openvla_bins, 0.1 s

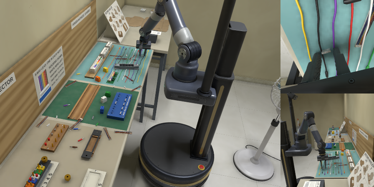R 17 -310 1964, -8 62 78, -100 -6 -6, 27. Base. Camera 922, 8 -81 -59

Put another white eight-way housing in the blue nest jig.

128 129 129 128 128 128 63 128 128 128
